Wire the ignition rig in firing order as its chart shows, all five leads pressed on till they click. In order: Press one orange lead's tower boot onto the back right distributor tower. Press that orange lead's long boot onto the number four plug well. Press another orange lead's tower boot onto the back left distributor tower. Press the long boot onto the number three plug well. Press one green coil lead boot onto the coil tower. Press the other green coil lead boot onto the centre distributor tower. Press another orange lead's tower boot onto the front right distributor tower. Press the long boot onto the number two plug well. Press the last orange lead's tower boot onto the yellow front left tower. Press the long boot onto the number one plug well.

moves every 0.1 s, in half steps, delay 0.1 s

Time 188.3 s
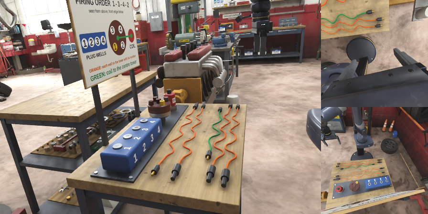C518 R601538508500600500517500598110e629447435

hold
R500504500
R500512500e500514500
R500526500e501530497
R499538498e501540497
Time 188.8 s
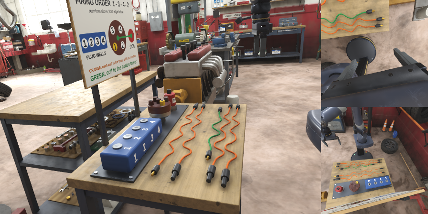C518 R602539509500600500517500598110e629448436

R499548498e499542503
R500552500e499542503
R500544500e499542503
R502542499e500540500
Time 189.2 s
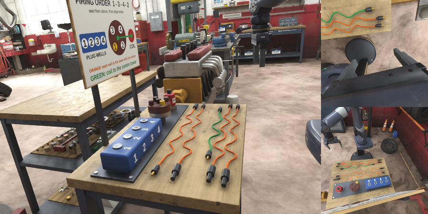C518 R601549509500600500517500598110e629457436

R502540499e500540500
R500538500e500540500
R499536498e500540500
R499538498e499540498
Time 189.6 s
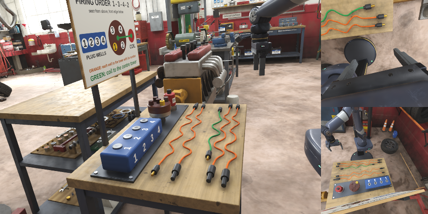C518 R602558509500600500517500598110e629466436

R500540500e500540500
R500540500e500540500
R500540500e500540500
R500536500e501540497
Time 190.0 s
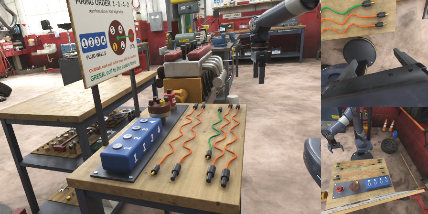C518 R601568508500600500517500598110e629474436

R500530500e502540495
R502516499e502528495
hold
R500500500
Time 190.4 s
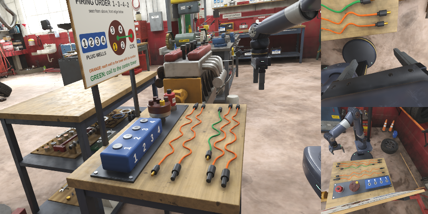C518 R602573508500600500517500598110e629482435

hold
hold
hold
R486500503502498499460
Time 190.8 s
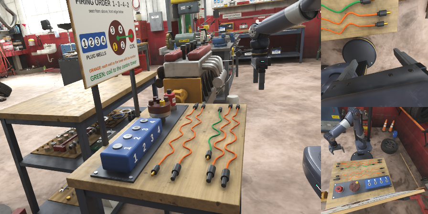C518 R601573509500600500517500598110e629482435

R469498509503494496460
R454498514504482491460
R445500519508472485460
R442500518512464480460
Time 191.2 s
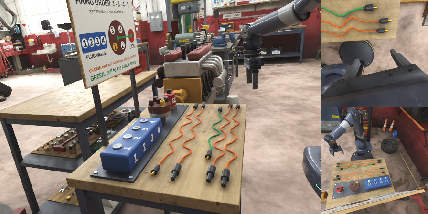C518 R594573511505600503508497600087e626483438

R442500518513460478460
R444502517513460478461
R445502519514458479500
R444504517514458479500
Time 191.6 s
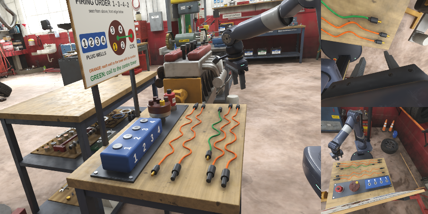C518 R581573515519597516476488596051e618486441

R445504516513460478500
R446506518513460478500
R446506518513458478500
R444508517514458479500
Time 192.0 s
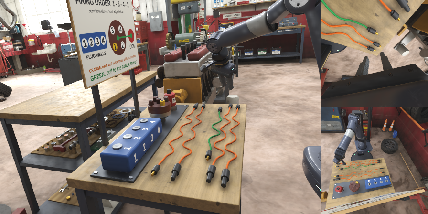C518 R569574519527591533446486583035e609489443

R444510517514458479500
R446514518513458478500
R448514517513460478500
R447518515514460479500
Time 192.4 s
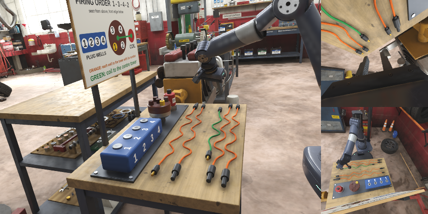C518 R557577523528582550421490560035e600493444

R450522516514460479500
R452526515512466483500
R454530514509474487500
R468526512505486493500
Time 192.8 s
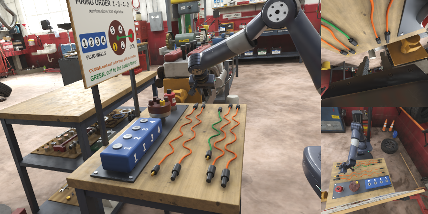C518 R545582526524572565407499536035e593498445

R479520506
R490510503500498500500
R496504502
hold
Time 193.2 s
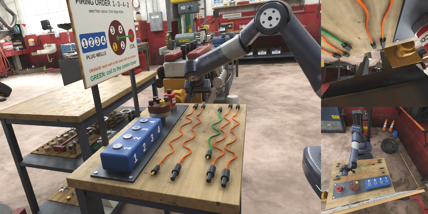C518 R541586528523571567405501531035e588502447

hold
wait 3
R504498498
hold
hold
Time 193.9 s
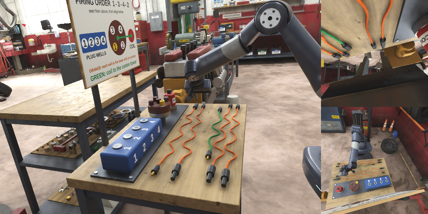C518 R541586528522571567405500531035e588502447

hold
R504504507500500500497
R506510517
R513522529
R514534538503498501500
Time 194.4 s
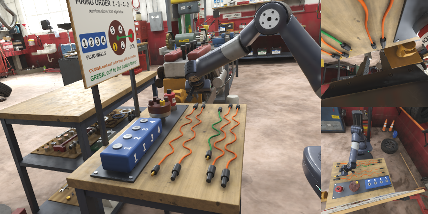C518 R542588530522571567405501531032e588502449

R514544538
R511550530
R508542521
R504530509500498500500
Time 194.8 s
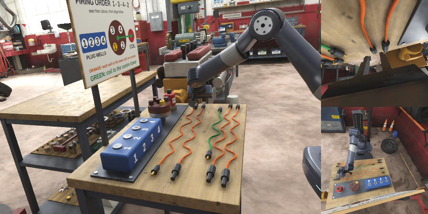C518 R544597537522570568405500531032e586507454

R502518504
R503508501
R502502499
hold
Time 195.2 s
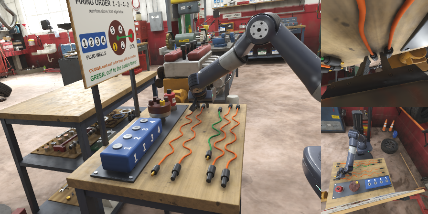C518 R545602539521570568405500530032e585509456

R502498499500500500468
R502498499
hold
hold
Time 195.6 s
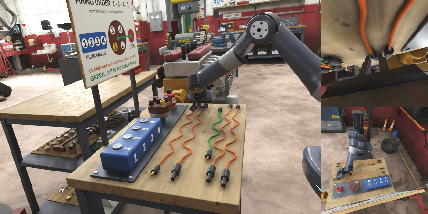C518 R545602539521570568405500530022e585509456

hold
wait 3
R499482498
R498460496499502503500
R494434492493510513500
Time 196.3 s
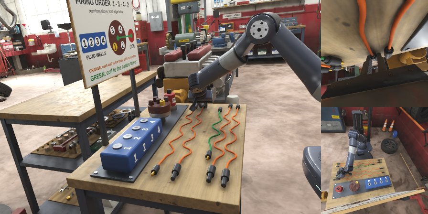C518 R545602539521570568405500530017e585509456

R488418486485516523500
R484420481479522530500
R480434479477526534500
R474442475474528538500
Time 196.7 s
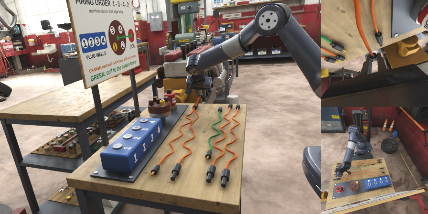C518 R542585536517579559409489541017e591503453

R470448471474528538500
R466450468476528537500
R464456464476528537500
R461462463475528539500
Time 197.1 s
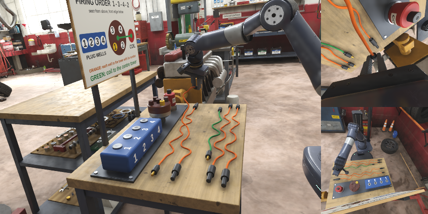C518 R535573530503592540425476562017e595500452

R458464461475526539500
R457470459476526537500
R457472459476528537500
R453470461474528538500
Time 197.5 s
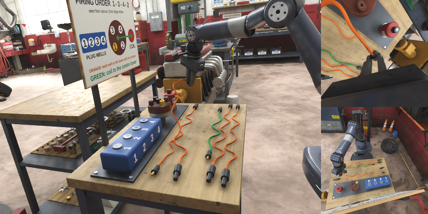C518 R526566521483596524448471580017e597497450

R453472463474528538500
R450474467477526539500
R448474468475526539500
R444476472475528539500
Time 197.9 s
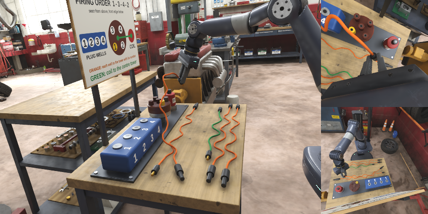C518 R517561514464592514471475593017e600495449

R440482479474528538500
R430488490476526537500
R423496503478526536500
R423510512486518525500
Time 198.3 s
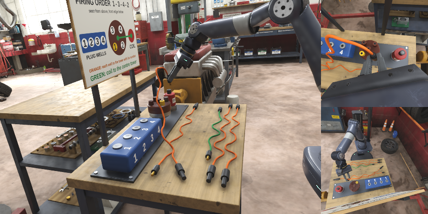C518 R501556509438579507500491600017e599496449

R427526514492510515500
R452530511
R480526505
R494516501
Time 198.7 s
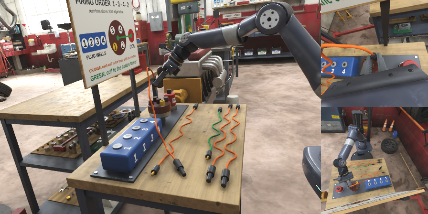C518 R486561512430571507510500599017e591503453

hold
R502502499
hold
hold
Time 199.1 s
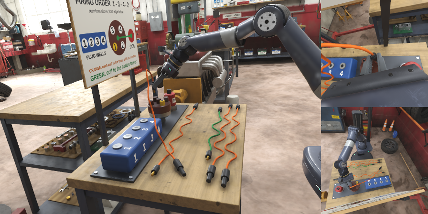C518 R485563512430571507510499600017e590504454

hold
hold
hold
hold
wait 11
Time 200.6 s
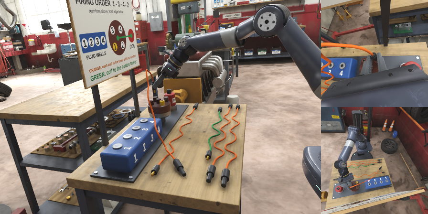C518 R485563512430571507510499600017e590504454

hold
hold
hold
hold
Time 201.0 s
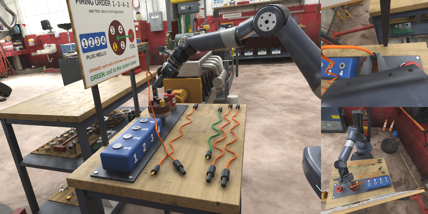C518 R485563512430571507510499600017e590504454

hold
hold
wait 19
R502504499497500499500
R502510499495500498500
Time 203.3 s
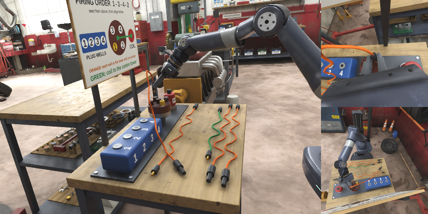C518 R485563512430571507510499600017e590504454

R500512500496500500500
R500510500
R502510499
R502510499
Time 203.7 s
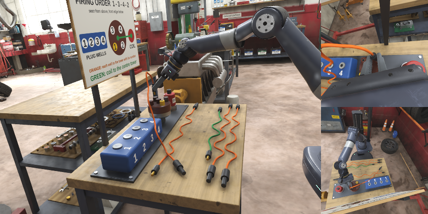C518 R485566512430571505510502599017e589505455

R502512499
R502512499
R502512499
R502512499
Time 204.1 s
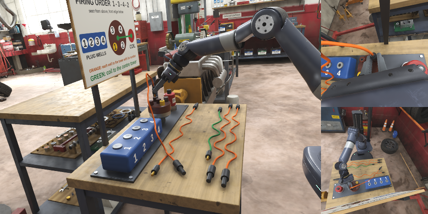C518 R485569512430571506510502600017e589506455

R502516499
R502522499
R502526499501500497500
R500528500499500494500
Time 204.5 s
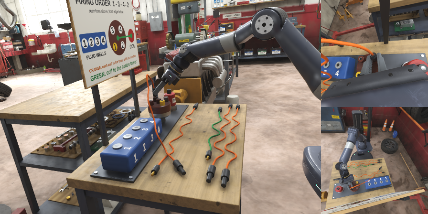C518 R485571512429570506510502600017e589506456

R500534500
R500534500499500494500
hold
hold
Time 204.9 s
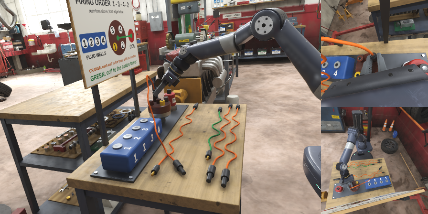C518 R485572512429571506510501600017e588507456

R500520500497500495500
R502508499498500496500
R502502499
R502498499499500498500
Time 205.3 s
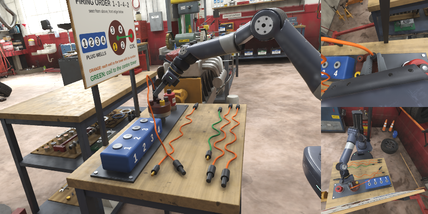C518 R485572512430571506510502599017e588506456

hold
R502496499
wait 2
R502496499500500500510
R502496499500500500509
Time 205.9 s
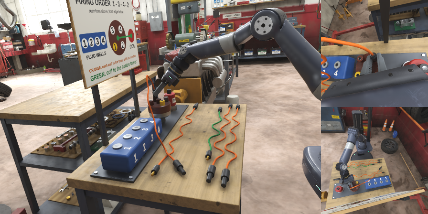C518 R485572512430571505510502599017e588506456

hold
R502500499
R504498498
R508492498
R518480495
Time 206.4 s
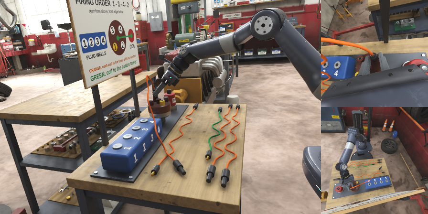C518 R485572512430571505510502599026e588506456

R528470493
R539460485499502498512
R552448469494506492500
R554448452487510484500
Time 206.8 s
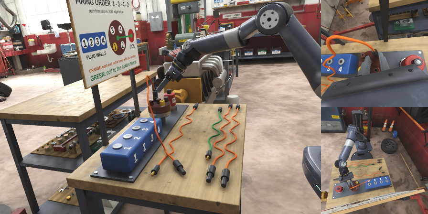C518 R491566510430572506510502599026e593501453

R548462436479518472500
R536478424474522466500
R525490420471524465500
R518502419471524465500
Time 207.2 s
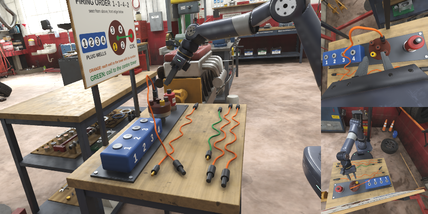C518 R500558500442581503521511597038e599494444

R510508417473524464500
R504516419473524464500
R502520419470524463500
R498522420471524465500
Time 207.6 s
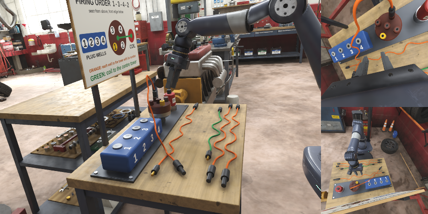C518 R503559480468594492545523586038e594495440

R498524420471524465500
R498526420471524465500
R496528421471524465500
R495528424472522467500
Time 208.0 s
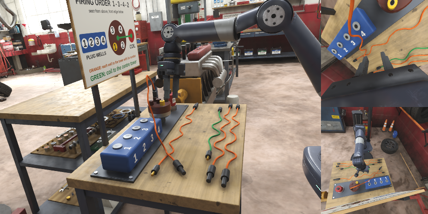C518 R503565462491596475567525570038e584501440

R496528426472522467500
R496530426472524467500
R494534427472524467500
R494536425471524465500
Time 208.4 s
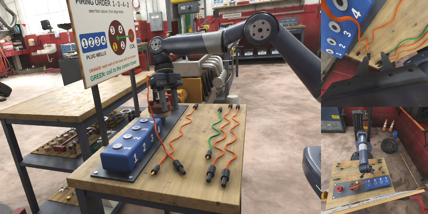C518 R501571446509589456583518552038e574510440

R493538428472522467500
R491542428477520471500
R490544431483516479500
R493538445489510487500
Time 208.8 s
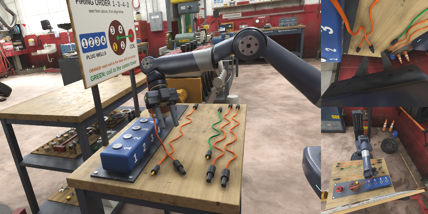C518 R500579432520577439593505537038e566520439

R495526462
R497514481
R498506492498500501500
R501502497
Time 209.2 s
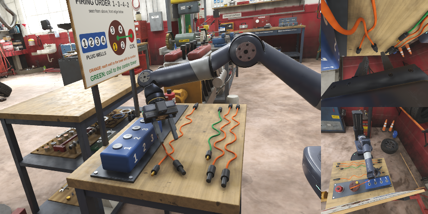C518 R498587421522571433595500531038e563522436

hold
hold
hold
R504502491
R511508481
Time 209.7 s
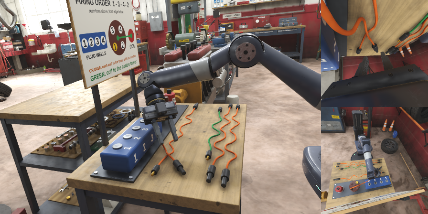C518 R498587420522570432595500531038e563523436

R517518467
R520528456501498502500
R520540454
R517548462
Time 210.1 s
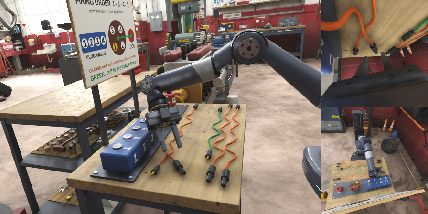C518 R500590415522570432595500531038e564519433

R512544476
R507532487
R504520496
R502510499
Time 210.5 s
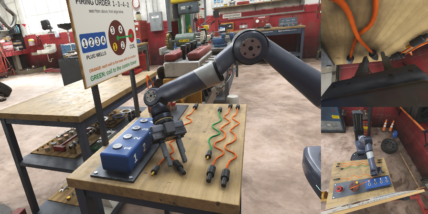C518 R503601408522571433595500532038e563520431

hold
hold
R502498499500500500462
hold
hold
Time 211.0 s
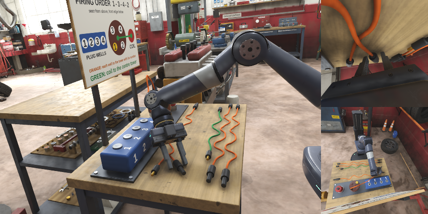C518 R503602407522571433595500532037e563520431

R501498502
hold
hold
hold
